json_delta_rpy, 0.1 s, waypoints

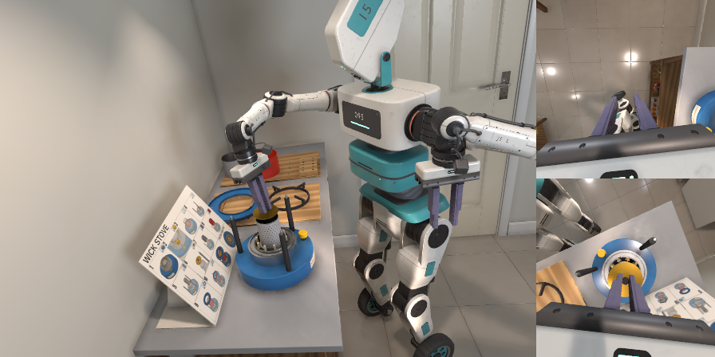R 548 25 235, -8 16 -98, 89 45 0, 15. L 221 420 257, 0 0 -100, 92 -39 0, 37. Base. Camera 836 951 829, -29 -84 -45, -90 40 -18

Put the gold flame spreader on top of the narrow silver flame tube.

{"right": {"position": {"x": 0.6, "y": -0.4, "z": -13.9}, "rotation": {"roll": -0.3, "pitch": 0.1, "yaw": 0.0}, "grip": 0.08}, "left": {"position": {"x": -0.1, "y": -0.5, "z": -0.1}, "rotation": {"roll": -0.4, "pitch": 0.4, "yaw": 0.5}}, "base": {"forward": 0.0, "left": -0.1, "turn_left": 0.0}}
